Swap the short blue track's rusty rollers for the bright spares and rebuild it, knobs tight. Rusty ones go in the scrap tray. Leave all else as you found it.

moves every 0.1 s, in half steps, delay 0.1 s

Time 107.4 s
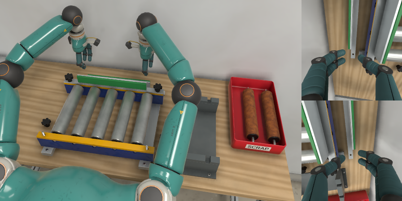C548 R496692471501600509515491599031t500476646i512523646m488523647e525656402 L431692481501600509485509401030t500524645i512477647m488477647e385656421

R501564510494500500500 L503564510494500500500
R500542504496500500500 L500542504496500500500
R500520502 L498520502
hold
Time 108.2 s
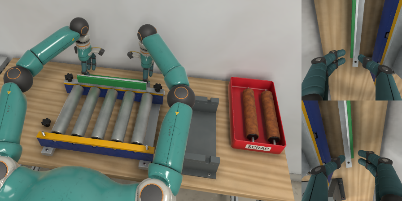C548 R497705473500600504515496599031t500475646i512523646m488523647e525662404 L432704483500600504485504401030t500524645i512477647m488477647e386661423

hold
R500512500t500501500m500499500 L500512500t500499500i500502500m500502500
R500524500t500507498i500496499m500495499 L500526498t500492498i500507498m500507498
R502536502t500503500i500498500m500497500 L500538500t500498499i500502499m500502499
R502538502t500505499i500497500m500496499e510512501 L500540500500500498500t500491497i500507498m500508498
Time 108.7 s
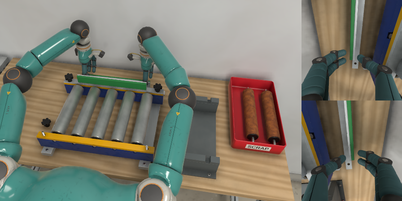C548 R497711473500600504515496599024t500480645i512521646m488520646e527664404 L432710483500600504485504401022t500519644i512481646m488481646e384663424

R500534500t500511496i500491498m500491497 L500536500t500501501i500500501m500500501
R500526500t500501500i500499500m500499500 L500526500t500496500i500503500m500503500
R500514500t500506498i500495499m500495499 L500514500t500504502i500498501m500498501
Rt500494503i500503502m500504502
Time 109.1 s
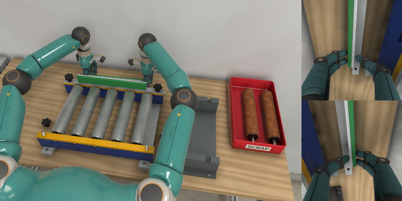C548 R497715473501600504515496599015t500484644i512517645m488516645e528666404 L432715483501600504485504401018t500517644i512483646m488483646e382666424

Ri500502501 Lt500503501
R500500500
hold
hold
hold
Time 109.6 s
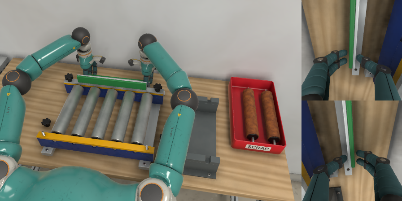C548 R497715473500600504515496599022t500480646i512519646m488519647e528666404 L432715483501600504485504401022t500520645i512481646m488482646e382666424

Rt500506500i500496500m500495500 Lt500496500i500504500m500504500
hold
Rt500506500i500496500m500495500 Lt500495500m500504500
Rt500506500i500495500m500495500 Lt500496500i500504500m500505500
Rt500500499m500495500 Lt500496500i500504500
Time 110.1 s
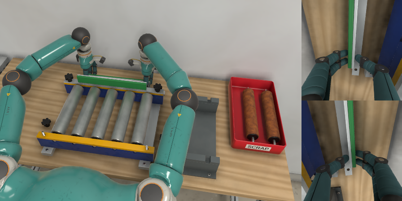C548 R497715473500600504515496599011t500486646i512515646m488514647e528666404 L432715483501600504485504401013t500515645i512485646m488486646e382666424

Ri500495500m500499499 Lt500495500i500504500m500505500
Rt500507497i500497499m500496498 Lt500499500i500499500m500501500
Rt500516494i500493497m500491496 Lt500492496i500504498m500505497
Rt500523490i500488494m500485494 Lt500484492i500511495m500511495
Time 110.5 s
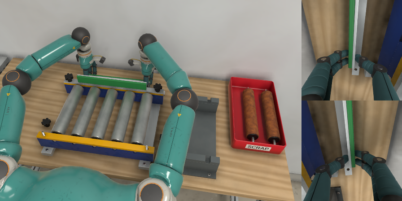C548 R497715473500600504515496599008t500488645i512513647m488513646e528666404 L432715483501600504485504401009t500513645i512487646m488487646e382666424

Rt500522489i500485493m500484493 Lt500479489i500516493m500517492
Rt500520490m500483493 Lt500481490
Ri500484493
Lm500516493
hold
R500490500 L500488500
R500472500 L500470500
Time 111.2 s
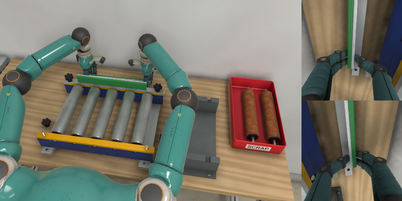C548 R497715473500600504515496599007t500489645i512513646m488513646e528666404 L432715483501600504485504401008t500512645i512488646m488488646e382666424

R500444498 L500446498
R498418496 L500420496
R497402490504500500500 L499402492504500500500
R497394482508500499500e495444480 L499394484508500499500
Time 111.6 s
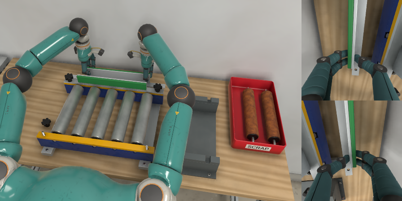C548 R497699473500600505515495599007t500489645i512513646m488513646e524659403 L432699482501600505485505401007t500512645i512488646m488488646e385659423

R496394468512500497500e514440471 L496394468512500499500
R492400450514500497500e533444463 L494400448514500499500
R487426425510500499500e555458458 L489426425510500499500e436456471
R483460401e571474455 L485462401e419470468
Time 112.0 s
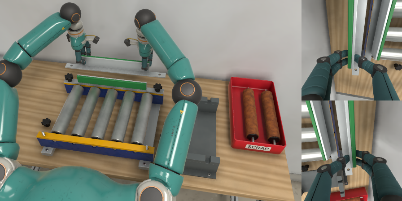C548 R495678460502599515515485598007t500489645i512513646m488513646e532648395 L430678469502599515485515402007t500512645i512488646m488488646e377648417

R482484383e573484455 L484486383
R479496375e567490453 L483496375
R479498371e557490454 L481500371
R477500369e547488457 L481502371
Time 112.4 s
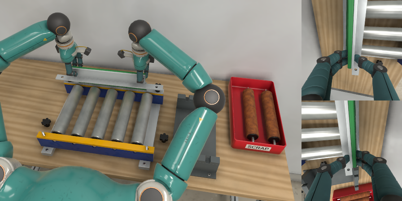C548 R491677436502599515515485598007t500489645i512513646m488513646e546645385 L426677446502599515485515402007t500512645i512488646m488488646e360645410

R479502373e537488461 L483502373
R479508377494500500500e530490466 L483508377494500500500
R479516381490500503500e522492470 L483514381490500501500
R480520387488500503500e518492475 L484518387488500501500
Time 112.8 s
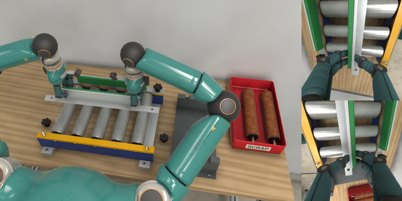C548 R487680407502599512515488598007t500489645i512513646m488513646e553642377 L421680416502599512485512402007t500512645i512488646m488488646e350643403

R482522393488500503500e515492479 L486522395486500501500
R483524403486500503500e511494483 L489524403486500501500
R487528425488500503500 L491528424488500501500
R491532457 L495532456
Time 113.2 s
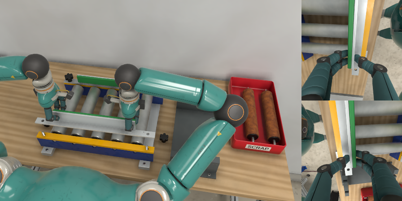C548 R484685388501600505515495599007t500489645i512513646m488513646e556641373 L419685398501600505485505401007t500512645i512488646m488488646e345643400

R495528482 L501528482
hold
Rt500519491i500483492 L502502500
hold
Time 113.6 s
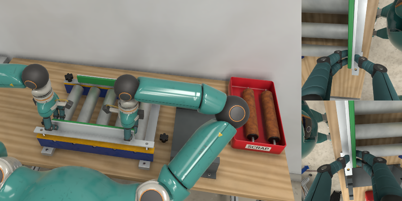C548 R484688387501600505515495599007t500489645i512513646m488513646e557642373 L419688396501600504485504401007t500512645i512488646m488488646e345644400

hold
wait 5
R498502500 L504500502
R498506500 L504504502
R498508500 L502508500
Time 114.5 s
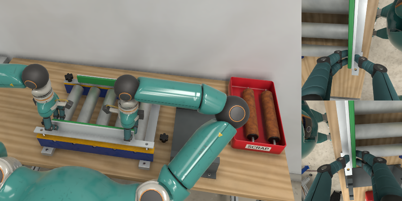C548 R484689387501600504515496599007t500488645i512513646m488513646e557642373 L419689397501600504485504401007t500512645i512488646m488488646e345644400

R498508502 L502510500
R498510502 L502510502
R498510502 L502510502
R498510502 L502510500
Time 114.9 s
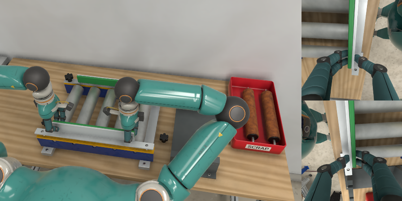C548 R484691387501600504515496599007t500488645i512513646m488513646e557643374 L419691397501600504485504401007t500512645i512488646m488488646e345645400

R498510500 L502510500
R498510500 L502508502
R498510502 L502508502
R498506502 L502508500
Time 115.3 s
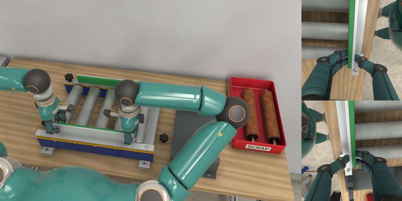C548 R484694387500600504515496599007t500488645i512513646m488513646e557644374 L419694397501600504485504401007t500512645i512488646m488488646e344646401

hold
R498500500
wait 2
Rt500511496i500490496m500491497 Lt500490496i500508497m500509497
Rt500501500i500499500m500499500 Lt500499500i500501500m500501500
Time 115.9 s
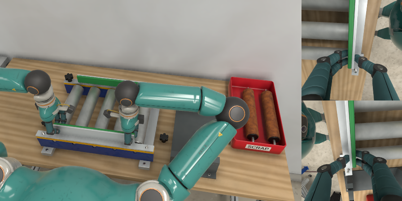C548 R484694387500600504515496599007t500488645i512513646m488513646e557644374 L419694396501600504485504401007t500512645i512488646m488488646e344646401

Rt500499500i500501500m500501500 Lt500501500i500499500m500499500
R498500502t500498500i500503500m500503500 Lt500502500i500497500m500497500
Rt500497499i500504499m500504499 L502500502t500503500i500496500m500496500
Rt500492500i500507500m500507500 Lt500507500i500492500m500492500
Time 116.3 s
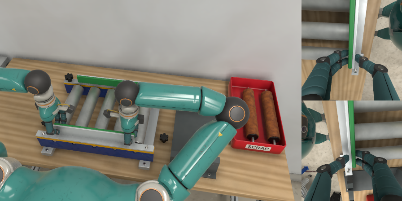C548 R484694387500600504515496599012t500486646i512515647m488515647e557644375 L419694396501600504485504401012t500515645i512485646m488486646e344646401

Rt500490500i500507500m500507500 Lt500508500m500492500
hold
Rt500496500i500503500 Li500497500
Lt500502500
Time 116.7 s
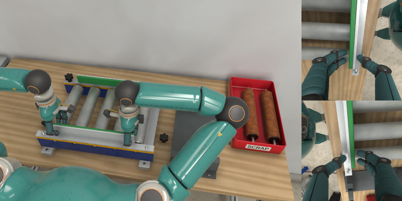C548 R484694387500600504515496599029t500476646i512522646m488522647e557644375 L419694397501600504485504401028t500523645i512478646m488478647e344646401

R500490500t500495500i500506500m500506500 L500490500t500506500i500494500m500494500
R500474500 L500476500
R508460503 L494460506e497488490
R523452512498500500500 L481452517e489492485
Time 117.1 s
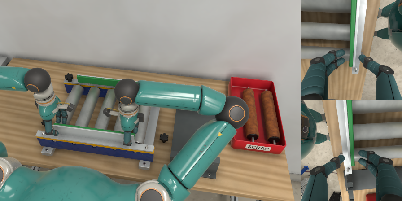C548 R484689387500600504515496599038t500472646i512527646m488527647e557643374 L419689397501600504485504401039t500528645i512473646m488473647e344645400

R546462525 L465462537498500500500e475506482
R569486537496500500500 L446486558496500500500e461524481
R584508546 L435508569496500502500e452534479
R588518550496500498500 L431518571496500502500
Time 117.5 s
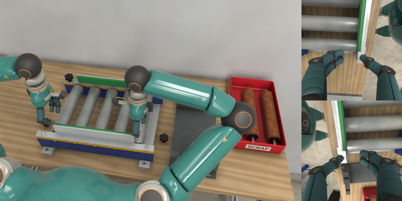C548 R498685394499600502515498599040t500471646i512528646m488528647e565647367 L408685408501600502485502401040t500529645i512472646m488472647e337649396

R579534544496500498500 L436532565496500500500
R563558536 L448554554
R544574525 L465572537500500502500
R525578514e519524483 L479578522
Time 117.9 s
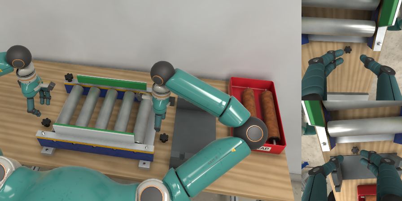C548 R511694402500600499515501599040t500471646i512528646m488528647e572656362 L397694419501600499485499401040t500529645i512472646m488472647e329656392

R513568507 L489568511
R506548504 L492548507
R504528502 L496528504
L500512500
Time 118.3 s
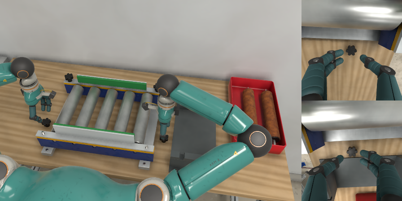C548 R514707403500600500515500599040t500471646i512528646m488528647e574659360 L395706421500600500485500401040t500529645i512472646m488472647e327660391

R500502500
R500500500
hold
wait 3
R500512498 L498512500500496500500
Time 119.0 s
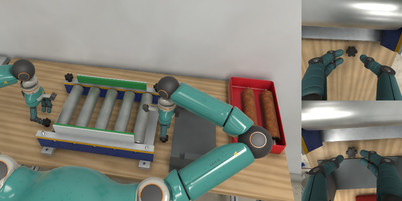C548 R514708403500600500515500599040t500471646i512528646m488528647e574659360 L395707421500600500485500401040t500529645i512472646m488472647e327660391

R502524496500498500500 L498524498500492500500
R502532496 L498532496500492500500
R500536496 L498536496500494500500
R500532498 L500532500500496500500
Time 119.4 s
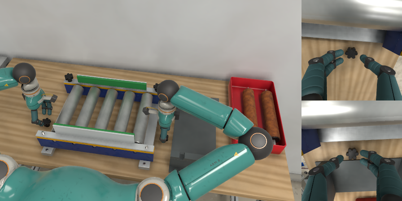C548 R514713402500600500514500599040t500471646i512528646m488528647e575661360 L394712421500600500490500401040t500529645i512472646m488472647e326662391

R500524500 L500526500
R502514500
L500504500
hold
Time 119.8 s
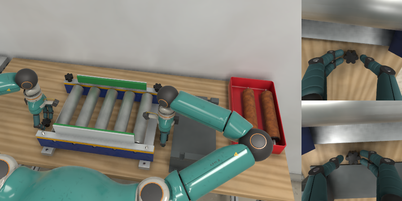C548 R514718402500600500514500599040t500471646i512528646m488528647e576662360 L394717421500600500491500400040t500529645i512472646m488472647e326662391

hold
Rt500509500i500492500m500491500 Lt500492500i500507500m500508500
Rt500512500i500488500m500488500 Lt500488500i500511500m500512500
Rt500512500i500488500m500488500 Lt500488500i500511500m500512500
Rt500503499i500498499m500498499 Lt500498499i500501500m500502499
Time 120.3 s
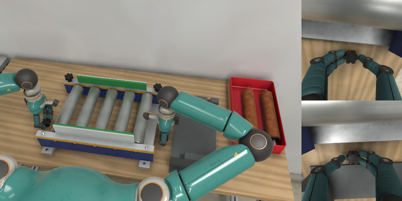C548 R514718402500600500514500599027t500478646i512522647m488521647e576662360 L394717421500600500491500400027t500522646i512478647m488478647e326662391

Rt500510496i500494497m500494497 Lt500492496i500505498m500505497
Rt500516492i500489495m500489495 Lt500486494i500510496m500510496
Rt500517492i500487495m500487495 Lt500484494i500512496m500512496
Rt500517493i500486496m500486496 Lt500484494i500513496m500513496
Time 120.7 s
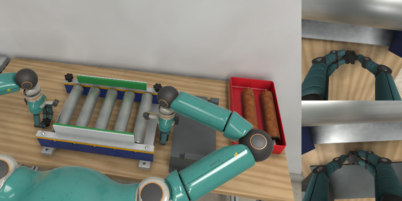C548 R514718402500600500514500599025t500479645i512522646m488521646e576662360 L394717421500600500491500400025t500521645i512479646m488479646e326662391

Lt500484494
hold
R500492500m500486495 L500490500m500513496
R500480500 L500472500e502486496
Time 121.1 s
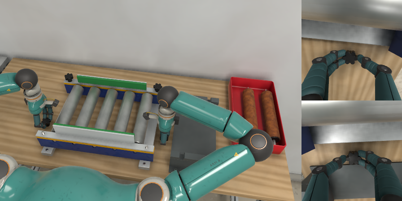C548 R514717402500600500514500599025t500480645i512522646m488521647e576662360 L394717421500600500491500400025t500521645i512479646m488479646e326662391

R498462498 L502446494
R498446496 L505424486
R493434490 L508412473
R487424481e488468499 L511406461
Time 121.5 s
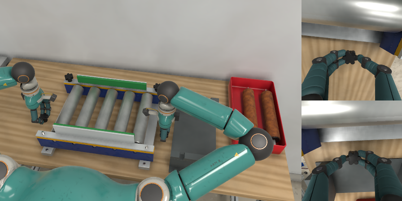C548 R514708402500600500514500599024t500480645i512522646m488521646e575659360 L395704419500600500491500400025t500521645i512479646m488479646e327658390

R480422469e486468501 L515416451500492500500
R475424462e486472503 L514438449500474500500
R471436454498502500500e486472503 L514458449498458500500
R466446444498508500500 L515470451498444500500
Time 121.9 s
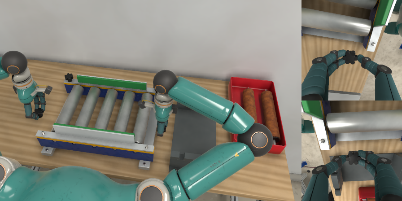C548 R509692395500600500514500599024t500480645i512522646m488521646e572652360 L398688409500600501504501400025t500521645i512479646m488479646e329653390

R464460442498510500500 L516480449498438500500
R464476444500510500500 L516486447500436500500
R471486456500508500500 L513490455500444500500
R480492467498506500500 L510492465498456500500
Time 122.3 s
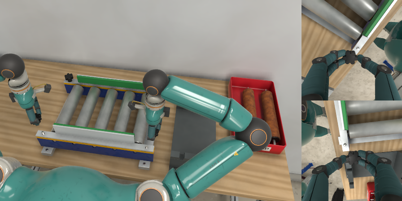C548 R502684383500600500521499598024t500480645i512522646m488521646e569647360 L401684397500600501547501412025t500521645i512479646m488479646e331649389

R487496481 L507496479498472500500
L503498492
hold
hold
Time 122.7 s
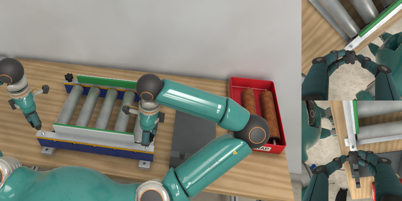C548 R499683379500600500523500597024t500480645i512522646m488521646e568646360 L402683394500600500561500421025t500521645i512479646m488479646e331648389

hold
hold
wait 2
R494516500 L504516504
R490534503 L509534507
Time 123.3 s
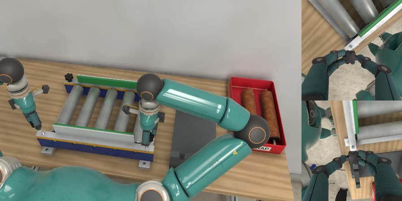C548 R499686379500600499523500597024t500480645i512522646m488521646e568646361 L403685394500600500561500421025t500521645i512479646m488479646e331648389

R492540503 L506540506
R494534502 L504534504
R498520500 L502520502
hold
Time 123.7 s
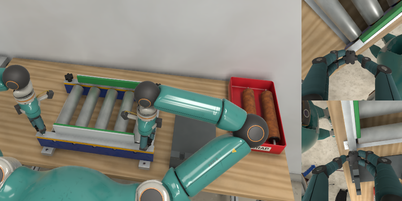C548 R498692380500600499523501597024t500480645i512522646m488521646e568648362 L404691395500600500561500421025t500521645i512479646m488479646e331650390

R500500500
hold
L500500500
R500504500 L500506500
R500510500 L500510500
R500512500 L500512500
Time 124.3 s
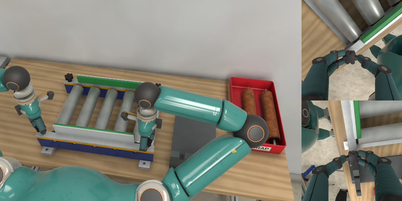C548 R498692380500600499523501597024t500480645i512522646m488521646e569649362 L404692395500600500561500421025t500521645i512479646m488479646e331651390

R500512500 L500512500
R500508500 L500508500
hold
hold
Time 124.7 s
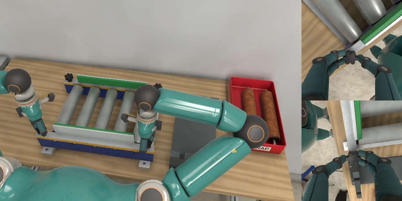C548 R498694380500600500523500597024t500479645i512521646m488521646e569649362 L404694395500600500561500421025t500521645i512479646m488479646e331651390

R500502500500530500500e501492490 L498502500500528500500
R498504500500562500500 L498504500500560500500
R498504500498580502500 L498504500500580500500
R498504502498586502500 L498504500500586500500e500504502
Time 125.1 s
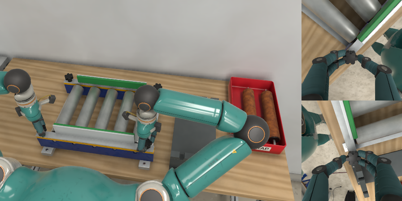C548 R497694380500600500550499587024t500480645i512521646m488521646e569647361 L404694394500600500536500407025t500521645i512479646m488479646e331652391

R498504502498582500500e500502504 L496504500500582500500
R498504502498572500500 L496504502500572500500
R500500500498544500500 L498500502498544500500
R500496500 L500496500498518500500
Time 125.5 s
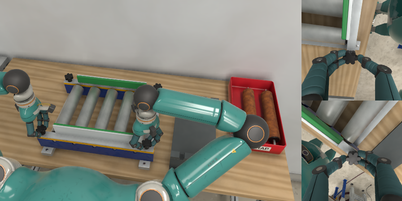C548 R497694380500600500588500548024t500479645i512521646m488521646e568647361 L403694394500600500482500402025t500521645i512479646m488479646e330653391

R500496500 L500496500
hold
R500496500500502502500 L500496500
hold
